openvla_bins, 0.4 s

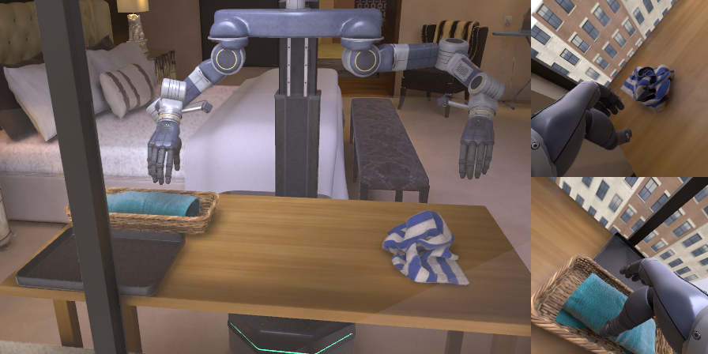R -258 -11 1336, -1 95 31, -9 31 -95, 96, tips 15 -11 123, 21 105 124, 4 106 126, -13 106 122, -27 100 104. L 516 -14 1247, -2 97 23, 47 -20 86, 36, tips 15 -21 124, 21 -72 125, 4 -72 125, -13 -72 121, -27 -74 109. Base. Camera 617, -1 -93 -36

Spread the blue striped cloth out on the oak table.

197 105 118 113 114 126 255 128 128 128 128 128 128 128 128 128 128 128 128 128 128 128 128 128 128 128 128 128 95 128 128 128 128 128 128 128 128 128 128 128 128 128 128 128 128 128 128
